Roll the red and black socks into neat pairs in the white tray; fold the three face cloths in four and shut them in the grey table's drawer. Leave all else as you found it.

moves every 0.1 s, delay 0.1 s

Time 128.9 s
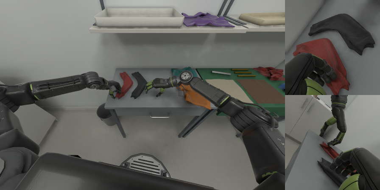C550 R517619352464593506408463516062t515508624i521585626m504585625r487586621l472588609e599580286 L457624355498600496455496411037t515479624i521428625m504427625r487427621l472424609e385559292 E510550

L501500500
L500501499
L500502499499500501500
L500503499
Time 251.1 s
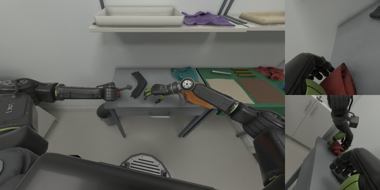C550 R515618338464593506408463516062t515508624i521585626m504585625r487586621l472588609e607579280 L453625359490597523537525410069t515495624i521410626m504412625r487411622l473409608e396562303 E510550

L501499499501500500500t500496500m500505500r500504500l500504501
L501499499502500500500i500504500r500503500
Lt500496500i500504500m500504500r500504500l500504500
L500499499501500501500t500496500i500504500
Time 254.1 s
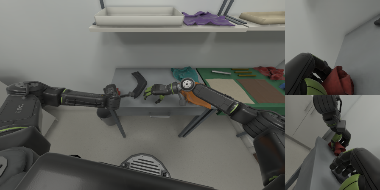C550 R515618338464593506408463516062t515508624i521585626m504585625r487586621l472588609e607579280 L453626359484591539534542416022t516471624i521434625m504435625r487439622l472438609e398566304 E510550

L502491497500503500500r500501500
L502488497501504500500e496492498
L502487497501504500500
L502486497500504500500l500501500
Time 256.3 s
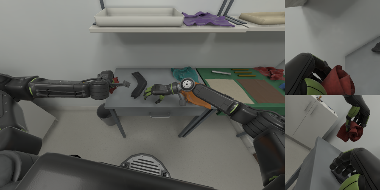C550 R515618338464593506408463516062t515508624i521585626m504585625r487586621l472588609e607580280 L457594355492590542516543411022t515472625i521434625m504436625r487440622l472439609e389551297 E510550

L505467497501504500500
L504467497501504500500
L504468498500503500500
L504468499500503500500e500485498
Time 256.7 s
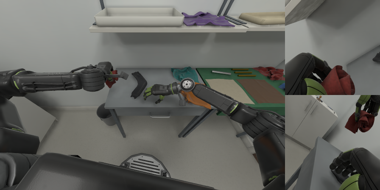C550 R515618338464593506408463516062t515508624i521585626m504585625r487586621l472588609e607580280 L459581354495590543511543411022t515472625i521434625m504436625r487440622l472439609e388546296 E510550

L505467499501504500500
L504467499501504500500
L504468499500503500500
L504468500500503500500
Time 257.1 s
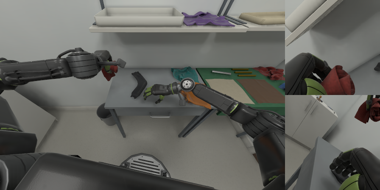C550 R515618338464593506408463516062t515508624i521585626m504585625r487586621l472588609e607579280 L460567354497590544506544410022t515472625i521434625m504436625r487440622l472439609e388541295 E510550

L504467500501504500500
L504467500501504500500
L504468500500503500500e502486499
L504468500500503500500
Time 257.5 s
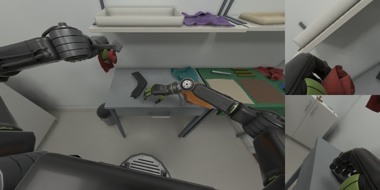C550 R515618338464593506408463516062t515508624i521585626m504585625r487586621l472588609e607580280 L462553355499590544501544410022t515472625i521434625m504436625r487440622l472439609e389536294 E510550

L505467500501504500500
L505467500501504500500
L504468500501503500500
L504468501501503500500
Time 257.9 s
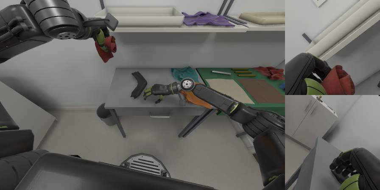C550 R515618338464593506408463516062t515508624i521585626m504585625r487586621l472588609e607579280 L464538355502590545496545411022t515472625i521434625m504436625r487440622l472439609e391531295 E510550

L505468501
L504468501501502500500e509485502
L504467502501502500500e508484501
L504468504501502500500
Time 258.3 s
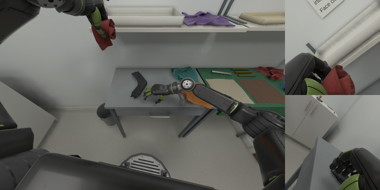C550 R515618338464593506408463516062t515508624i521585626m504585625r487586621l472588609e607579280 L465526356503589545494545411022t515472625i521434625m504436625r487440622l472439609e394525296 E510550

L504469507
L504470509501501500500
L503471512
L503473515
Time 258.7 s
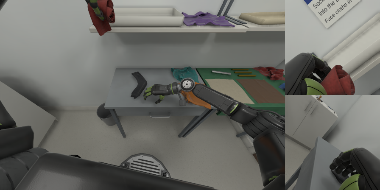C550 R515618338464593506408463516062t515508624i521585626m504585625r487586621l472588609e607579280 L467512361504589546492546411022t515472625i521434625m504436625r487440622l472439609e399519298 E510550

L503477520501501500500
L503482524
L503490527501500500500e514495507
L504496529e513497507
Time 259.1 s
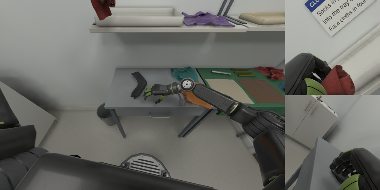C550 R515618338464593506408463516062t515508624i521585626m504585625r487586621l472588609e607580280 L468505370505589546491546412022t515472625i521434625m504436625r487440622l472439609e406516301 E510550

L503498530
L503499530
L502500530
L502499530
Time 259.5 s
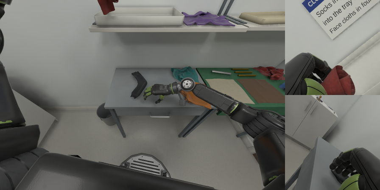C550 R515618338464593506408463516062t515508624i521585626m504585625r487586621l472588609e607579280 L469504383504589546491546412022t515472625i521434625m504436625r487440622l472439609e412516305 E510550

L503499529
L503499529
L503500530
L502501530
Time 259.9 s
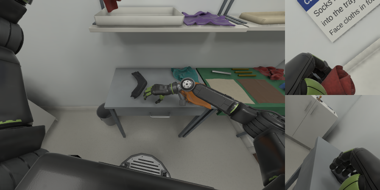C550 R515618338464593506408463516062t515508624i521585626m504585625r487586621l472588609e607579280 L470505397504589546491546412022t515472625i521434625m504436625r487440622l472439609e421516310 E510550

L503503529e523499508
L503507528e523500508
L503510526e522503508
L502515525
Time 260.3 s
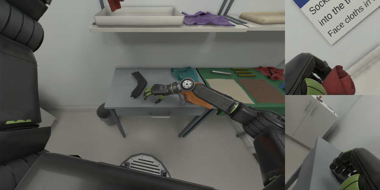C550 R515618338464593506408463516062t515508624i521585626m504585625r487586621l472588609e607579280 L471507410505589546491546412022t515472625i521434625m504436625r487440622l472439609e430516313 E510550

L502518523
L503519520
L502511511
L501503502
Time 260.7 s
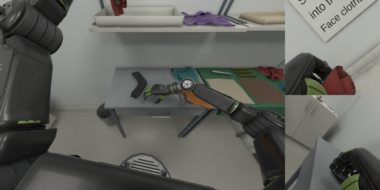C550 R515618338464593506408463516062t515508624i521585626m504585625r487586621l472588609e607579280 L472515420505589546491546412022t515472625i521434625m504436625r487440622l472439609e436520316 E510550

hold
hold
hold
hold
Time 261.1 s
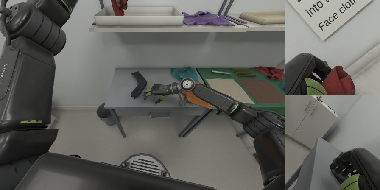C550 R515618338464593506408463516062t515508624i521585626m504585625r487586621l472588609e607579280 L472515420505588546491547412022t515472625i521434625m504436625r487440622l472439609e436520316 E510550

hold
L500499498
hold
L499499498
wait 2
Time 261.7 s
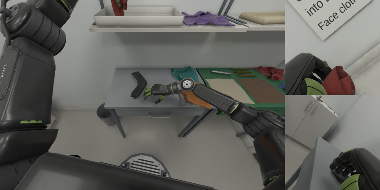C550 R515618338464593506408463516062t515508624i521585626m504585625r487586621l472588609e607579280 L472516420505588546491547412022t515472625i521434625m504436625r487440622l472439609e436520316 E510550

L500502498
L500506498
L500507498
L500507498
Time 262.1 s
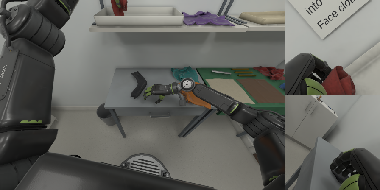C550 R515618338464593506408463516062t515508624i521585626m504585625r487586621l472588609e607579280 L472518420504588546491547412022t515472625i521434625m504436625r487440622l472439609e434521316 E510550

L500506497
L500506497
L500506496
L499506495
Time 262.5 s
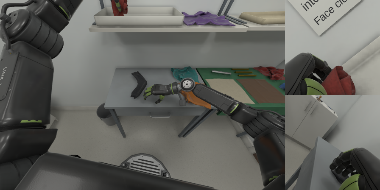C550 R515618338464593506408463516062t515508624i521585626m504585625r487586621l472588609e607579280 L472521420505588547491547412022t515472625i521434625m504436625r487440622l472439609e431523317 E510550

L498505494499500500500
L498505493
L498504492499500500500
L498504493
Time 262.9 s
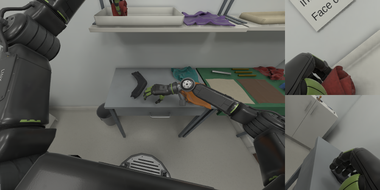C550 R515618338464593506408463516062t515508624i521585626m504585625r487586621l472588609e607579280 L472524418504589546491546412022t515472625i521434625m504436625r487440622l472439609e427525316 E510550

L498504493499500500500
L499504493
L499503492498500500500
L499503492
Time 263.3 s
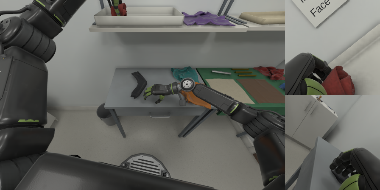C550 R515618338464593506408463516062t515508624i521585626m504585625r487586621l472588609e607579280 L471526415504590544491544411022t515472625i521434625m504436625r487440622l472439609e424526315 E510550

L499502492498500501500
L499503492498500501500
L499502492498500500500
L499502492498500500500
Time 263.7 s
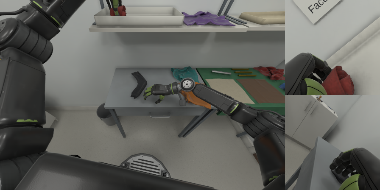C550 R515618338464593506408463516062t515508624i521585626m504585625r487586621l472588609e607579280 L470528412504591542491542410022t515472625i521434625m504436625r487440622l472439609e422526315 E510550

hold
hold
hold
hold
L500499498
